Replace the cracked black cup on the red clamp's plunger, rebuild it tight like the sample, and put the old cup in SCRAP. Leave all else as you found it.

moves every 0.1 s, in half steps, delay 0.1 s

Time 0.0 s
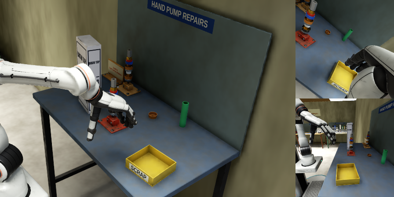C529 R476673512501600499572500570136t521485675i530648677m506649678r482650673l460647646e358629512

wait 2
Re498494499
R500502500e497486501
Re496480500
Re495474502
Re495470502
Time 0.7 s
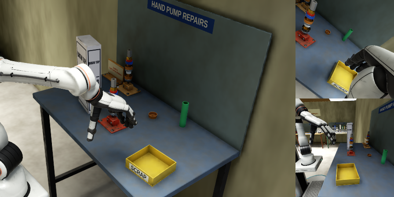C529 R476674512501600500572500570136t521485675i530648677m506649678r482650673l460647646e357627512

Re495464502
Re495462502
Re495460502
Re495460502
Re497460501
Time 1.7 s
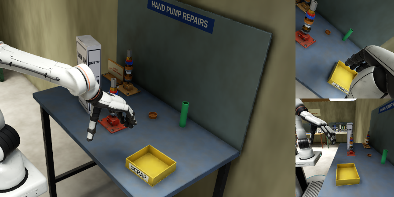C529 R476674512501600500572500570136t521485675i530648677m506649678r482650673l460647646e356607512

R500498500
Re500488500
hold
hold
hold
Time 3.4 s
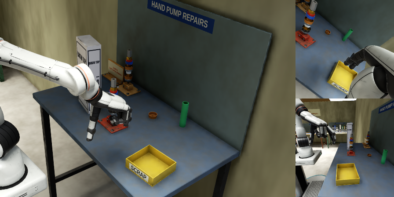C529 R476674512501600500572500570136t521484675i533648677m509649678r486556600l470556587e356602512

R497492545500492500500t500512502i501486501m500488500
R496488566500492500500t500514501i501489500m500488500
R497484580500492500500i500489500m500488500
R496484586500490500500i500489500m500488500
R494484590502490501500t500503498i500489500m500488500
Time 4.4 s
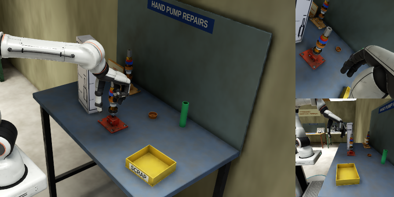C529 R475667550500600498560501580078t522513677i534611678m509613678r486557594l470556585e357602505

Rt500511500i500494500m500488500
Rt500510500i500494500m500495500
Rt500510500m500496500
Rt500501500
Rt501512498i499492498m500491498r500501497l500500498
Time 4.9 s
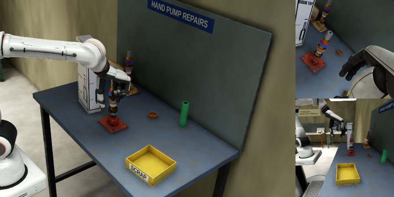C529 R475667552500600500559500581051t522528677i534599678m509601678r486557594l470556585e358602505

Rt500503500i500500499m500499500r500500499l500499500
R500496511t500505500i500502500
R499488532500506500500r500500501l500500501
R499480556498510499500r500500501
R497472575499512497500
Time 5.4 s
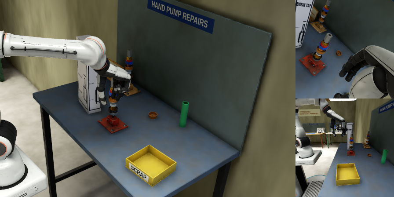C529 R475665557500600500561500579044t522533677i533599678m509599678r486557593l469555584e358602504

R497470584501510498500
R498468587501510498500
R499472579501512498500
R497476565503512499500
R498482543503508499500
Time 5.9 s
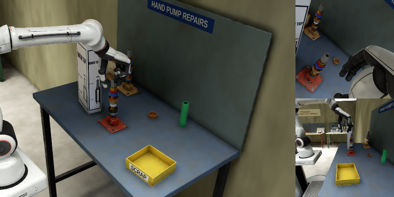C529 R475657579500600499570501572044t522534677i533600678m509599678r486557594l469556585e364601502

hold
R499498502
hold
hold
hold
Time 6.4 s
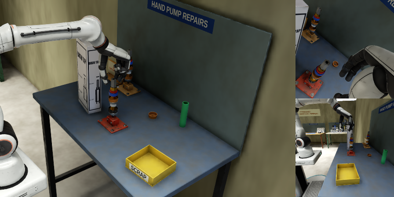C529 R474656583501600500571500570044t522534677i533600678m509599678r486557594l469556585e366601503

hold
hold
R500498496
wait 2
R500500500
R501500503
R500504524
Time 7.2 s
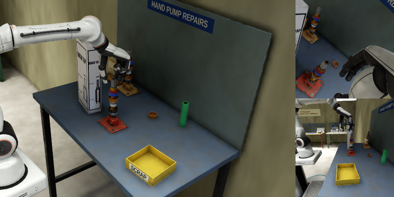C529 R474656582501600500571500570044t522534677i533600678m509599678r486557594l469556585e366601503

R498508552
R498514578
R498514591
R498514582
R499510565
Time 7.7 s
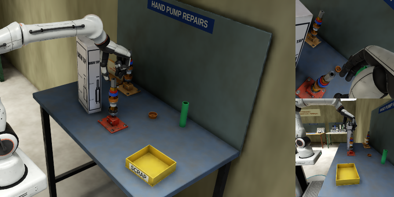C529 R474659598500600499571500570044t522534677i533600678m509599678r486557594l469556585e373600507

R500504535503502499500
R500500511
hold
hold
R498520495i500499500m500499500
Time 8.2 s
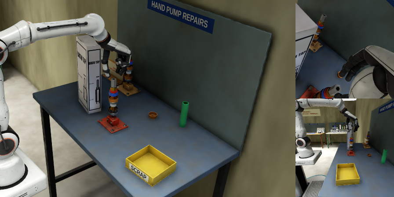C529 R474660607501600499572500570044t522534677i533600678m509599678r486557594l469556585e378601511

R498542495
R498550495
R497542497
R497524497
hold
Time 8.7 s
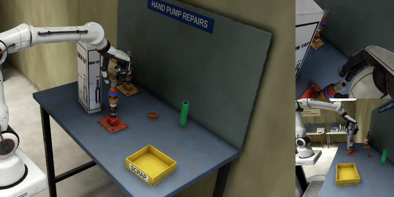C529 R474670607500600500572500570043t522534677i533599678m509598678r486557594l469556585e377601510

hold
hold
Rt499503500i500498500m500497500
Rt499505500i500495500m500495500
hold
Rt500504500i500495500m500495500
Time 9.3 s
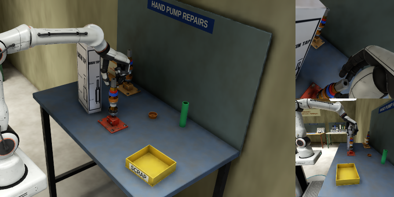C529 R474671606501600500572500570039t521536677i533597678m508596678r486557594l469556585e377601510

Rt500504500i500495500m500495500
Rt500504500i500495500m500495500
Rt500504500i500495500m500495500
Rt500504500i500495500m500495500
Rt500504500i500495500m500495500
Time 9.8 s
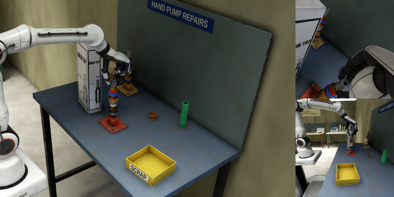C529 R474671606501600500572500570025t521542677i533589678m508588678r486557594l469556585e377601510

Rt500504500i500495500m500495500
Rt500505500i500500499m501500500
Rt501507498i499496499m500496498r500500499
Rt502520493i498490496m500490495r500501496l501500497
Rt503531488i497483494m499483492r500500496l501501496
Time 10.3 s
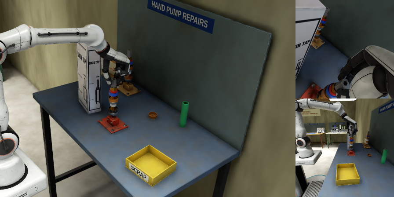C529 R474671606501600500572500570018t522547677i534586678m509585678r486557593l469556584e377601510

R498498499500496500500t504533487i497482494m499482492r500500496
R499498497500478500500t504533487i497482494r500500496l501501496
R499498497502458501500r500500496
R499498497502448501500r500501496l501501497
R498498499502446501500t501532487r500501496l500501497
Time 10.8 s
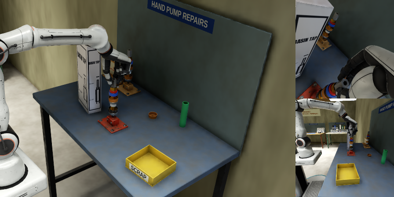C529 R474671606501600500556499583014t524548676i534586678m509582677r486557587l470557578e378601511

R498498499500440500500i497480492m499486493r500501496l500501497
R496498498499436502500
R496496498501434503500t494531488i497478492m500489494r499501497l500501497
R496496498501430503500
R496496500498422504500t489529488m501491495r499502498l500501498
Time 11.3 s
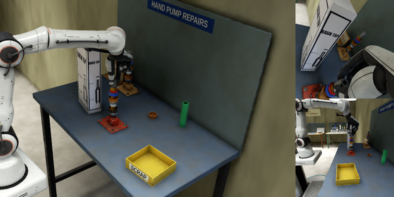C529 R475671606502600501502499600009t531551675i535586678m507578676r486558582l469559574e389602517

R496496500498416504500
R496496498498416504500t488529488r500502499
R496496498498418504500
R497498501498436504500
R497498501497470503500
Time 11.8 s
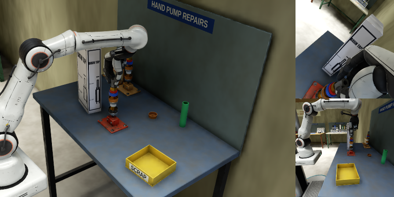C529 R475671606502600502433500574012t525550676i536585678m508582677r486560580l469559573e410611529

hold
R496498498497500503500
hold
Rt493530488i495481493m500486494r500501499
Rt496515495i497491497m500493497
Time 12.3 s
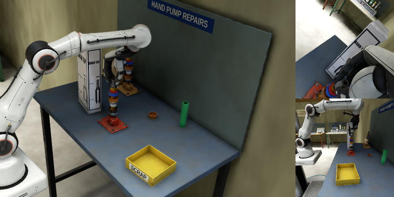C529 R475671606501600501427500569012t524550676i536585678m508582677r486561580l469559573e414614532

Rt501500500i499500500m500499500r500499500
Rt501499500i500501500m500501500r500499500
Rt501499500i500502500m500502500
Rt500499500i500502500m500503500
Rt500498500i500503500m500503500
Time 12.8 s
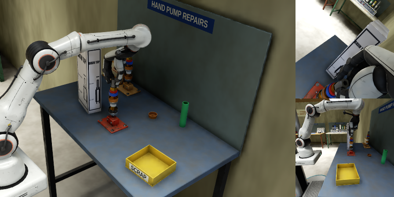C529 R475671607501600500428500569017t525547676i536587678m507584677r486560580l469559573e414614533

Rt498492500i500508500m501510500r500499505l501498504
Rt497491500i498507500m501511500l500498504
Rt497494500m501508500r500496506l501497508
Rt498499500i498501499m501502500r500498508
R499488497500508500500l500500504
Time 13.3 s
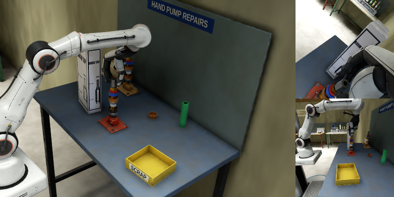C529 R475671606500600500428500569036t522538676i534595678m508595677r486557586l469556579e414614533

R499470497500520500500r500501505l500500502
R499452497501528498500r500500503l500500503
R499440497501532498500
R502448486501532498500l501500502
R507466470501532498500
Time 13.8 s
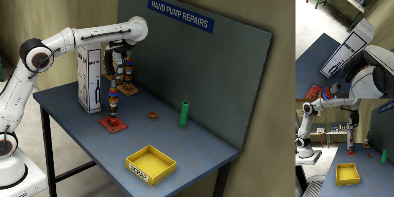C529 R475661606500600500445500583034t521539676i534594677m509594677r486557593l469556584e410611530

R512486450500532500500
R516500435502532501500
R519506429503532499500
R520508428501532498500
R516508435498532499500
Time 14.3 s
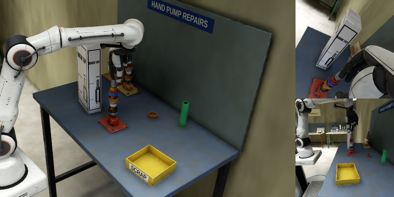C529 R479659591500600501472499596034t521539676i534594677m509594677r486557593l470556584e400605520

R512506449498532499500
R508502468498524499500
R501500487
hold
hold
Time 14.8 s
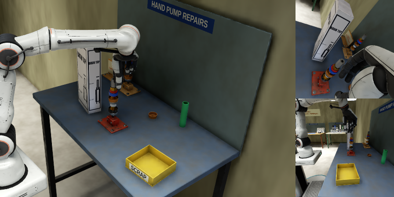C529 R482661582500600500492500600034t521539676i534594677m509594677r486557593l470556584e392603514

R498498499501500498500
hold
R499498497500500500500
Rt506502501i500506502m500501501
Rt538518497i502532501m500519506r500498506l500499502
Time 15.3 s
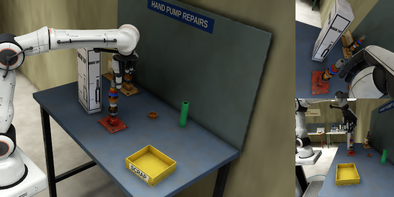C529 R482660582501600500492500600034t521539676i534595678m509594677r486557593l470556584e392603514

R498498499t566546479i504571489m500557505r497512548l499500523
Rt566571456i503587471m498598484r491571577l490530557
Rt531582439i501569466m497591471r489635547l474591552
Rt494566448i500536475m497563464r490635496l474610518
Rt480540468i500513488r498582467l480581485
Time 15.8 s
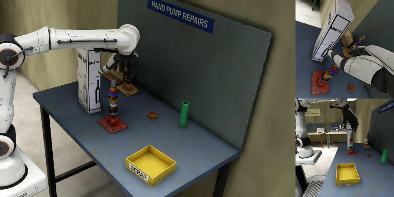C529 R482661582500600500492500600052t600621625i537692650m507699662r476655670l453612649e392603514

Rt489513489i500502498m499508492r500526479l495526486
Rt497495508i501490509m500465524r502492507l498504496
Rt491483520i503474521m500386524r504429532l504469517
Rt479475525i504468523m501349469r509365502l518411507
Rt466474518i503476515m502387417r510368434l526392462
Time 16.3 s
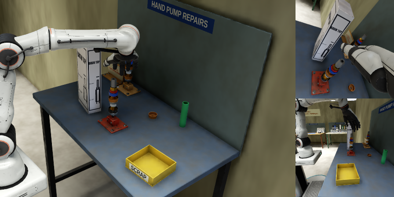C529 R482660582501600500492500600002t578635621i540681659m506636680r478660668l444647642e392603514

Rt474482509i501484508r506423417l520424436
Rt484492503i499490505r502483445l510477441
Rt496496501i499493503m500501491l504500475
Rt499497501r500502492l501502491
R498512499500508500500t501497502
